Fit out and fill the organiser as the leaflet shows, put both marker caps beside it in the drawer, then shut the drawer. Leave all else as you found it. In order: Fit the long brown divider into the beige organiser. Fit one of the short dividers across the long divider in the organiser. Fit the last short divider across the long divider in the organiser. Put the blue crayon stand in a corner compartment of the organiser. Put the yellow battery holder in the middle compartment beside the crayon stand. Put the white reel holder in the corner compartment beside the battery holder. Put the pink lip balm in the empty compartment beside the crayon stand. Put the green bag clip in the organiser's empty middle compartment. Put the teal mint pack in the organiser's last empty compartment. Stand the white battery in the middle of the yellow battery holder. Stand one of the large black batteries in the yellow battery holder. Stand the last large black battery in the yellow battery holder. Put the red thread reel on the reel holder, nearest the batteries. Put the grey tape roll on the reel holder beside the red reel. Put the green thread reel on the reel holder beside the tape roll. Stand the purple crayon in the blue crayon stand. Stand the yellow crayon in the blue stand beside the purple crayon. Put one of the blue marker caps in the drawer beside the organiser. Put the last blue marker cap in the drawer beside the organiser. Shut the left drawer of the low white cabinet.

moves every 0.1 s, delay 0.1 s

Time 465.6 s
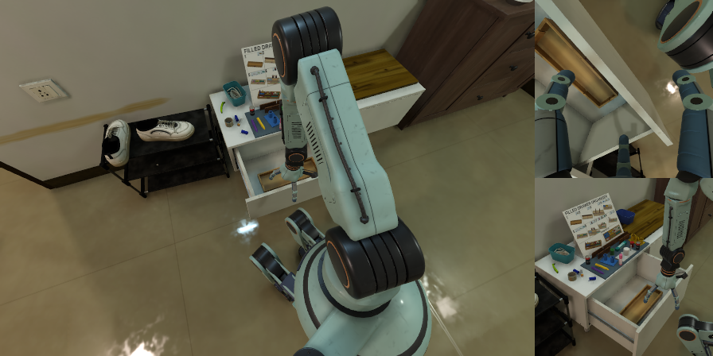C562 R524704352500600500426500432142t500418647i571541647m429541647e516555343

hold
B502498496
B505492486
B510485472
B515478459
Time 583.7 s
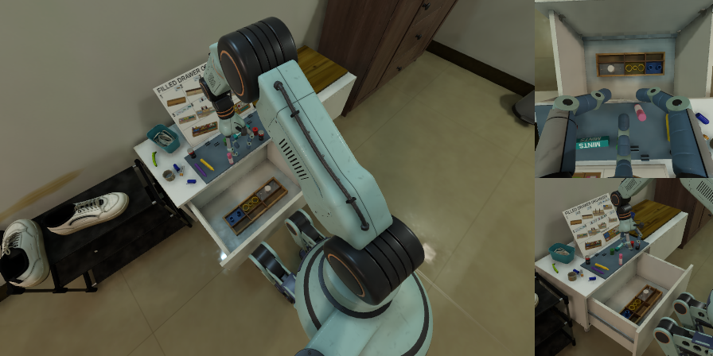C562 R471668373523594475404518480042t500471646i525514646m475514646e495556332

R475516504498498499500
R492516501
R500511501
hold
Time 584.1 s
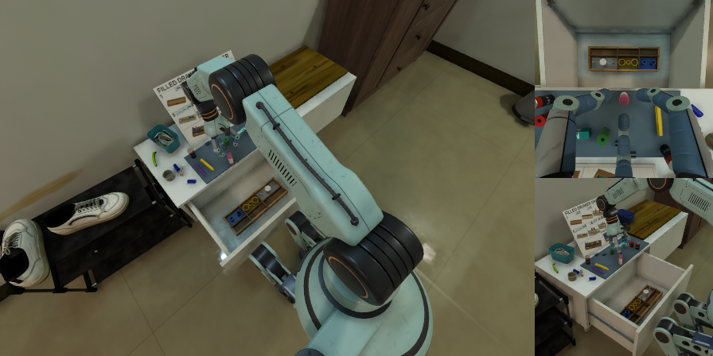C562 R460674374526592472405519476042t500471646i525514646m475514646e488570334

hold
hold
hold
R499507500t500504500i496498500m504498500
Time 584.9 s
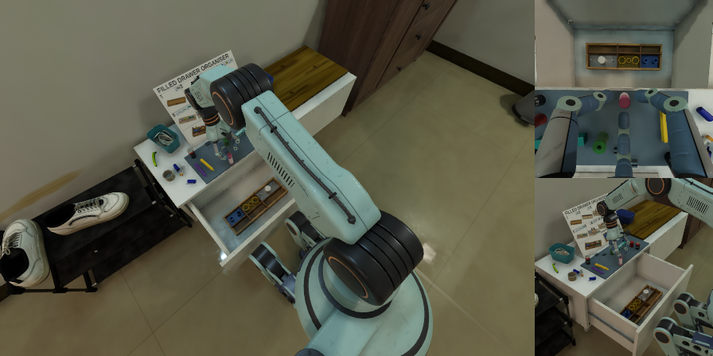C562 R460681375526593472405519475035t500474646i522513646m478513646e487575335

R500503500t500503499i496498499m503498499
Rt500505499i493496498m507496498
Rt500507498i492495497m508495497
Rt500501502i499500502m500500502
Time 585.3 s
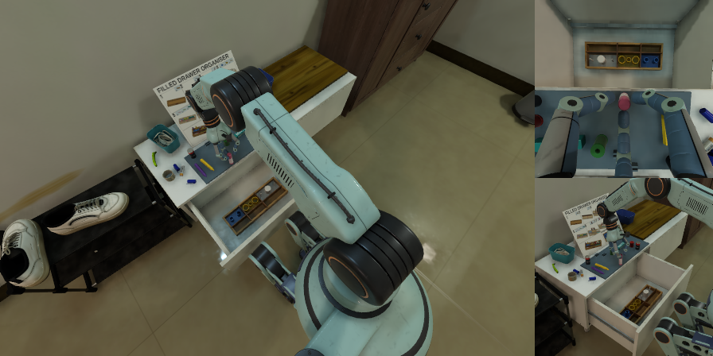C562 R460683375526593472405519475024t500479645i516510644m483510644e487576335

R500501500t500501502i501500503m499501503
Rt500502501i500500502m500500502
Rt500505500i497498500m503498500
Rt500505500i496498500m504498500
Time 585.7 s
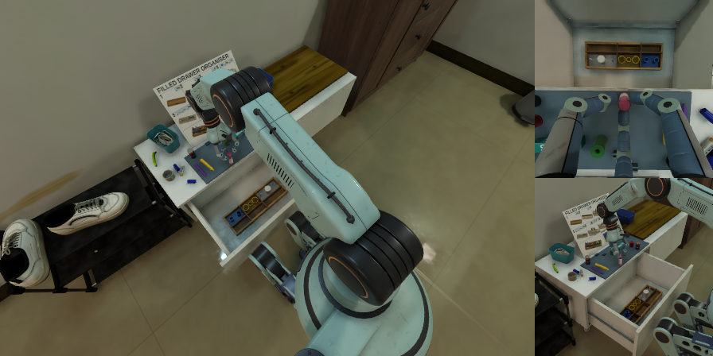C562 R460683375526593472405519475021t500481646i515509646m484509646e487576335

Rt500505500i496498500m504498500
Rt500501499i499499499m501500499
Rt500503498i495497497m505497497
Rt500507496i491494494m509495495
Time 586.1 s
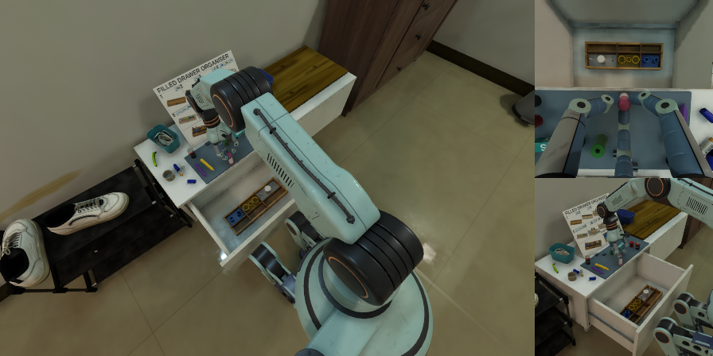C562 R460683375526593473405519475017t500484647i514508647m486508647e487576335

Ri491494495
Rm508495496
Ri492495496
hold
hold
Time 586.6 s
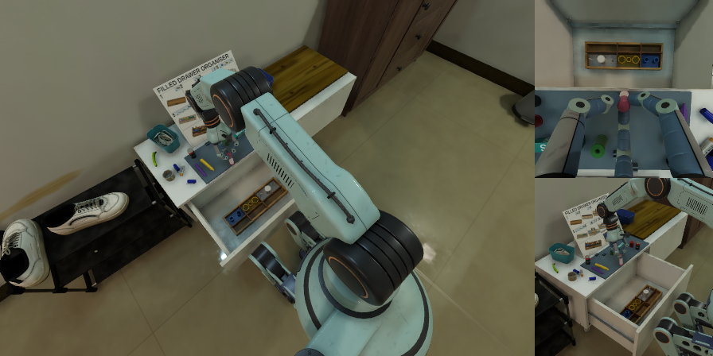C562 R460683375526593473405519475014t500485646i513507646m487508646e487576335

R501495496499500501500
R502490491499499502500
R505490479498497503500
R507493466496495505500
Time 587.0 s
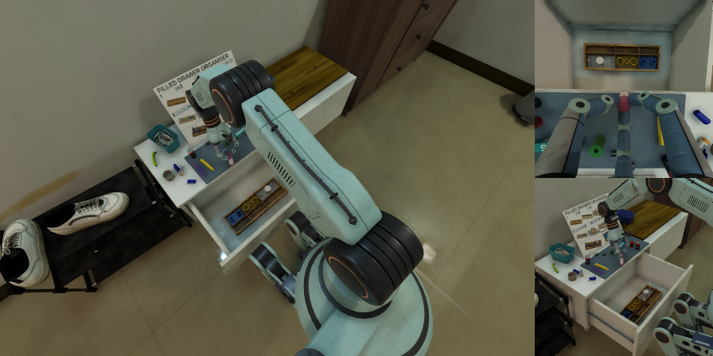C562 R460680372524593472405517474014t500485646i513507646m487508646e488573334

R509495459495494506500
R509496456494494507500
R510498454494494508500
R511501452494494508500
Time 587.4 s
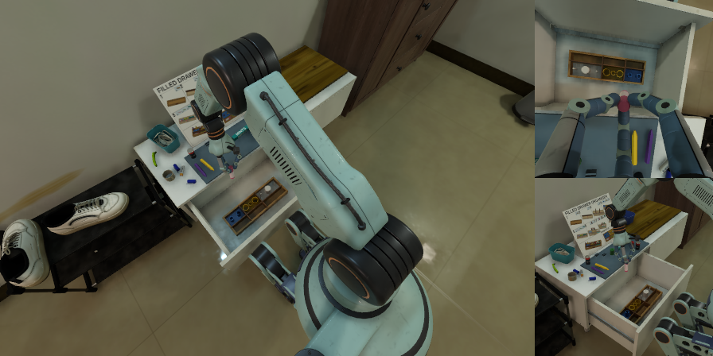C562 R464678353517593467407505465014t500485646i513507646m487508646e489558329

R511505451493493509500
R510510453493492510500
R509520457493492511500
R508530462493491512500
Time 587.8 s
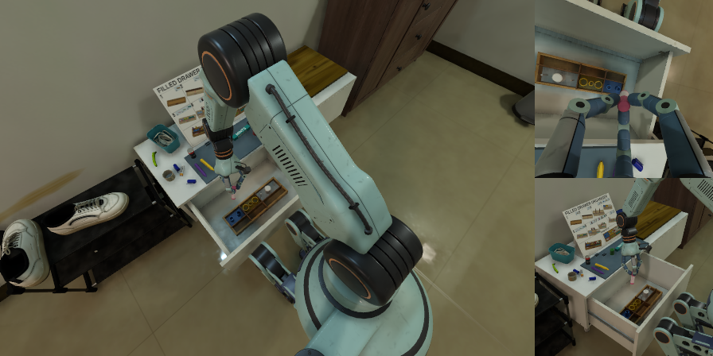C562 R468682332508591460412488454014t500485646i513507646m487508646e491550324

R506540474493491512500
R504547485494492512500
R502550494495493511500
R501551499496494510500
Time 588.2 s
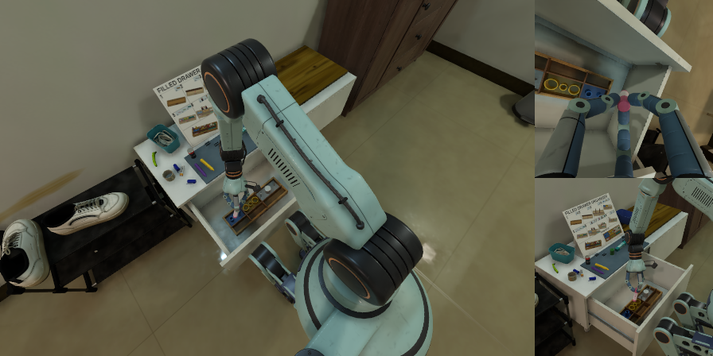C562 R470700322498588452422469446014t500485646i513507646m487507646e488561329

R501552501496494510500
R501552501497494510500
R501550500497495510500
R501547501498496510500
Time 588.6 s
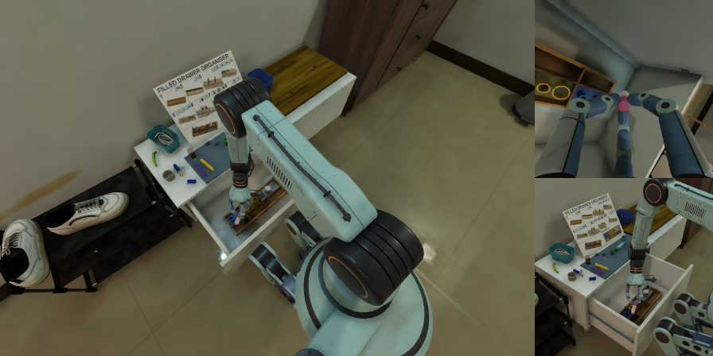C562 R470723322491583446433455441014t500485646i513507646m487507646e487583336

R500535501499497506500
R500522500500499503500
R500510500
R500503501
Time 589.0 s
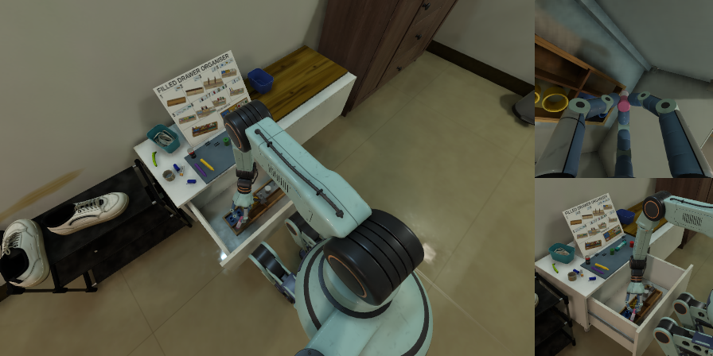C562 R470736321487581443439448440014t500485646i513507646m487507646e489600339

hold
hold
hold
R499502500499505499500
R498506500496511498500
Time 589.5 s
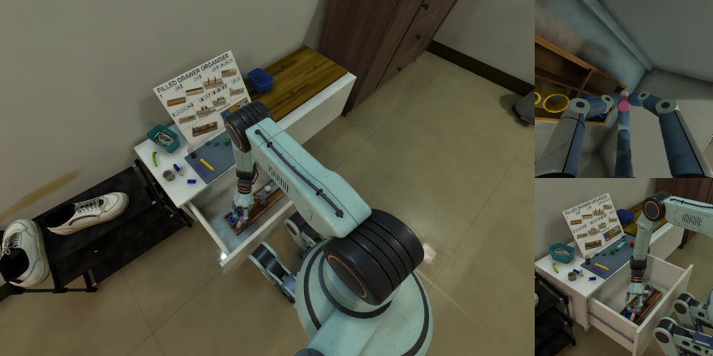C562 R470736322486582444439448440014t500485646i513507646m487507646e489601339

R498511501494516498500
R498515502493518497500
R498520501496512498500
R499522500
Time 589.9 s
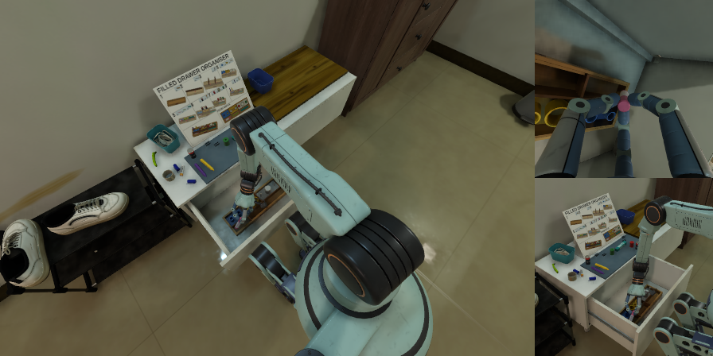C562 R469741322477578441426447459014t500485646i513507646m487507646e492608340

R500518500500501500500
R501513500
hold
R500502500i493495496m508494495
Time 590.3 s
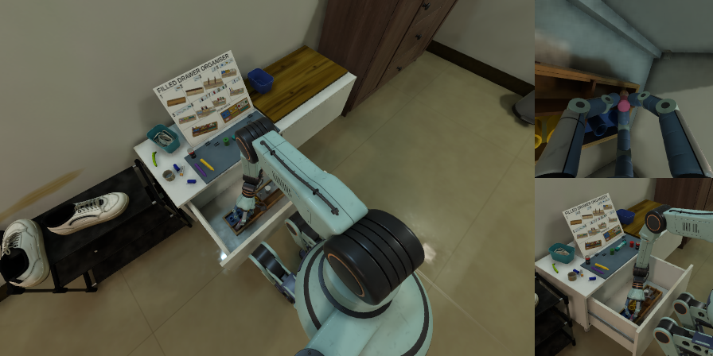C562 R469749322475577441424447462014t500485646i513507646m487507646e493616340

hold
hold
Rt500505498i495496498m506496497
R500499500t500502499i498499499m502499499
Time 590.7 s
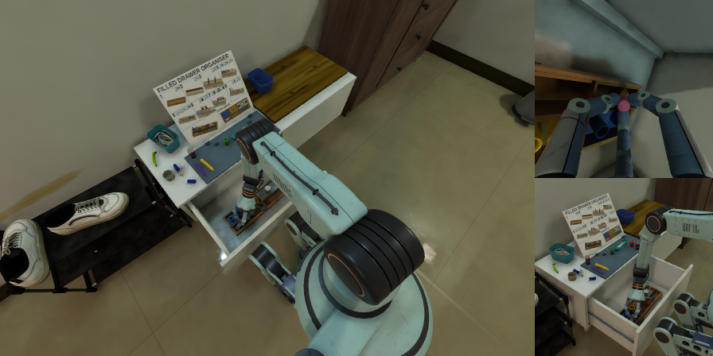C562 R469749322475577442424447462014t500485646i513507646m487507646e493616339

Rt500499500i501501500m499501500
Rt500497500i503502500m497502500
Rt500496500m497502500
Ri502501500
